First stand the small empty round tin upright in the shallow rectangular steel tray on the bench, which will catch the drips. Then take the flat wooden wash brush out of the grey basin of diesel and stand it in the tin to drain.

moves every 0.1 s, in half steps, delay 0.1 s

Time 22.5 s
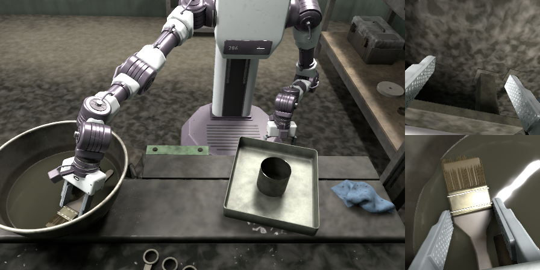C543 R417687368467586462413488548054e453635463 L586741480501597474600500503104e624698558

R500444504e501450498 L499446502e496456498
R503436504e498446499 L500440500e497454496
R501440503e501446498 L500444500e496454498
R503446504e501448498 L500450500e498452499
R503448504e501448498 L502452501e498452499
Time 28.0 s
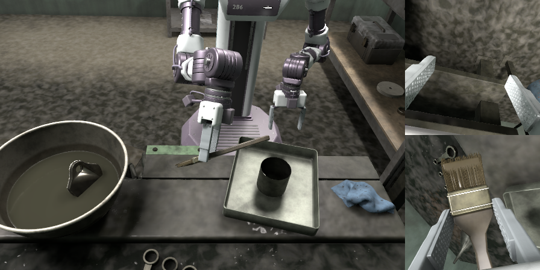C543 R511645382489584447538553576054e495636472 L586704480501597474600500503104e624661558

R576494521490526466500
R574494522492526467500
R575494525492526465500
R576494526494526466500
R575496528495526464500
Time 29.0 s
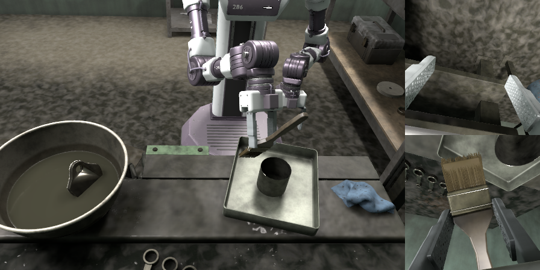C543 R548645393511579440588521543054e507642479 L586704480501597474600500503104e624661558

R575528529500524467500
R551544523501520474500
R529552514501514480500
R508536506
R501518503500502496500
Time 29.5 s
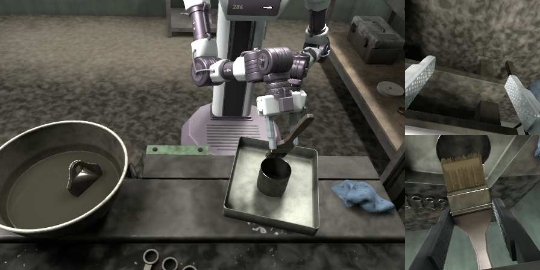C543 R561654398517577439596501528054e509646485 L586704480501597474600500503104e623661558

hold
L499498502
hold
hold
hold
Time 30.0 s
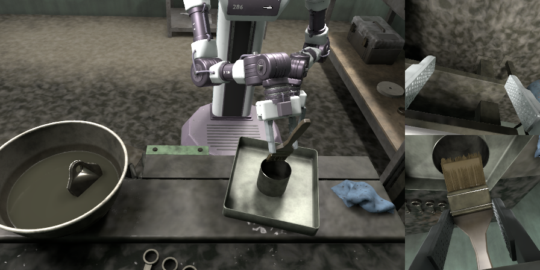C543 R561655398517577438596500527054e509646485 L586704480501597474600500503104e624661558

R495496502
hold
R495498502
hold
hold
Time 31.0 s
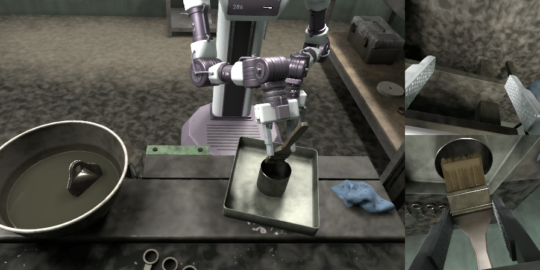C543 R560662399517577439596500527054e507649489 L586704480501597474600500503104e624661558

R500560504
R498548504
R497536501
R499526502
R499514502
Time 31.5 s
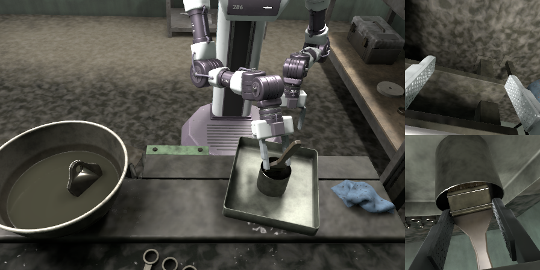C543 R560675399517577438596500527054e508652494 L586704480501597474600500503104e624661558

hold
hold
hold
R499498502500500500510
R499498502500500500503
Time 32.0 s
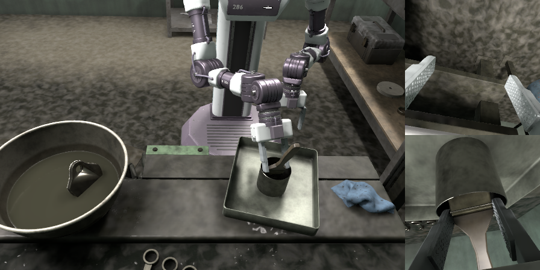C543 R560676399517577438596500527054e508652494 L586704480501597474600500503104e623661558

hold
hold
R499498502
hold
hold
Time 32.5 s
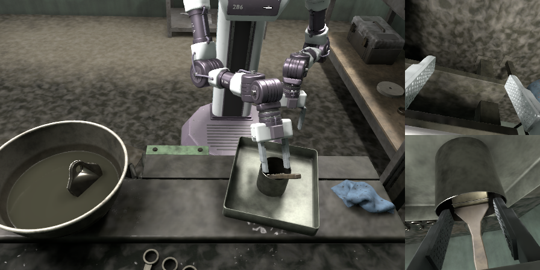C543 R560676399517577438596500527057e508652494 L586704480501597474600500503104e623661558

hold
hold
R496482509
R493464519
R491442529
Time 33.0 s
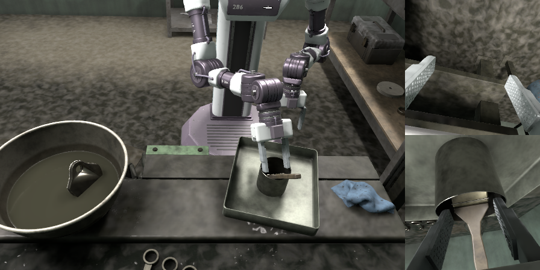C543 R560674400517577438596500527057e507652494 L586704480501597474600500503104e623661558

R490432535500500500518
R488422539
R488414543
R485412544
R488418543
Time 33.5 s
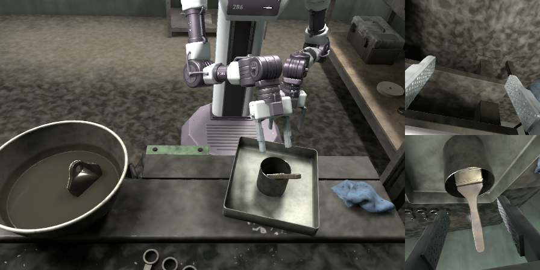C543 R557657409517577438596500528075e500650488 L586704480501597474600500503104e623661558

R491446529
R496476513
hold
hold
hold
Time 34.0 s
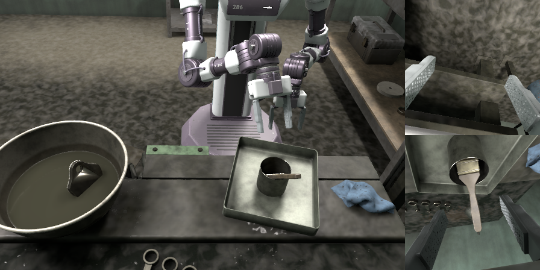C543 R556649413517577438596500527075e498648485 L586704480501597474600500503104e623661558

hold
hold
hold
hold
hold
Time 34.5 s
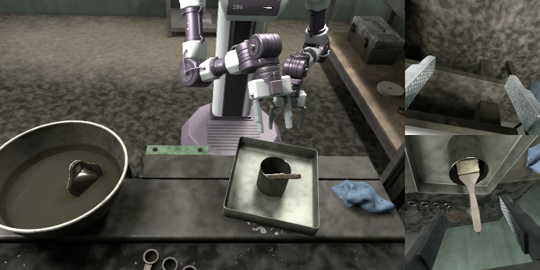C543 R556649413517577439596500527075e498648485 L586704480501597474600500503104e623661558

hold
hold
hold
hold
hold
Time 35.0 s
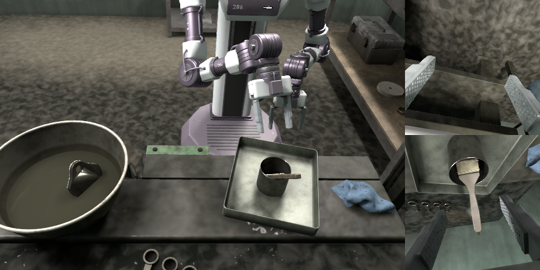C543 R556649413517577439596500527075e498648485 L586704480501597474600500503104e623661558

hold
hold
hold
hold
hold
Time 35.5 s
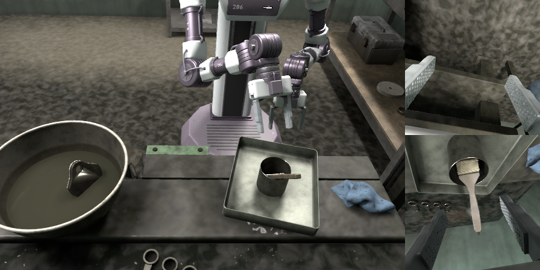C543 R556649413517577439596500527075e498648485 L586704480501597474600500503104e623661558

done
